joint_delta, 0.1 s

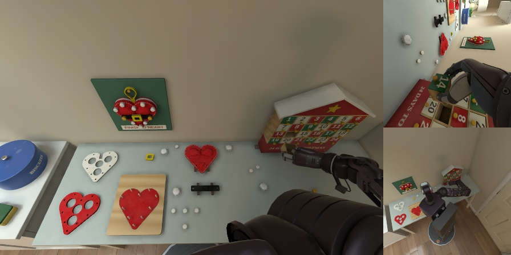R joints -58 46 40 86 -47 43 30, 240 -525 938, 61 -37 -70, 51 86 -1, 41, tips 12 13 104, 20 66 106, 5 66 105, -9 35 48, -18 35 43. Torso joints 807. Base. Head -26 52. Camera 116 -36 1522, 56 -27 -78, -44 -90 0

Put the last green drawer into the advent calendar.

R563548496369518621448485t501519496i499490499m500491498r500500500l500500500 B500500500 E501500
